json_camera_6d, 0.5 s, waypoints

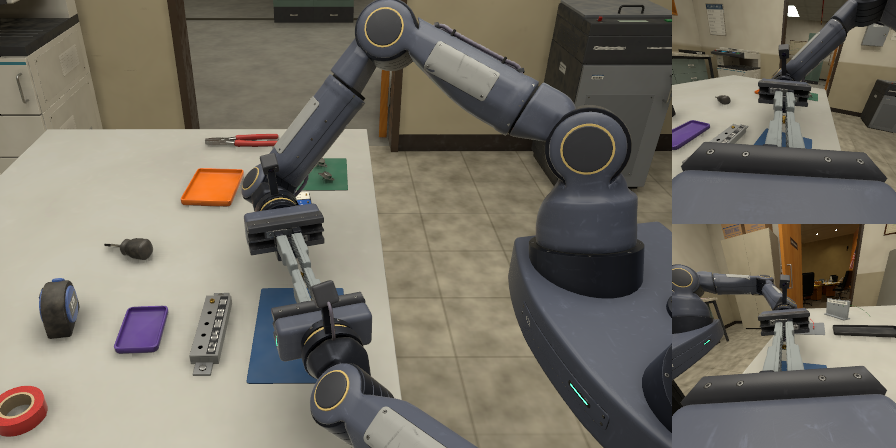R -50 55 807, 28 50 -82, -96 15 -23, 7. L -43 73 789, -27 -50 82, 96 -15 23, 5. Camera 585, 0 -85 -53
{"right": {"position": [-0.050, 0.055, 0.807], "rotation": [-0.008, -0.853, -0.522, -0.961, 0.151, -0.232], "gripper": 0.007}, "left": {"position": [-0.043, 0.073, 0.789], "rotation": [-0.012, -0.854, -0.520, 0.962, -0.151, 0.226], "gripper": 0.005}}

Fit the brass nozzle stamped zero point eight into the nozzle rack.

{"right": {"position": [-0.053, 0.053, 0.810], "rotation": [-0.007, -0.852, -0.523, -0.961, 0.150, -0.233], "gripper": 0.000}, "left": {"position": [-0.041, 0.077, 0.782], "rotation": [-0.013, -0.855, -0.519, 0.962, -0.152, 0.227], "gripper": 0.019}}
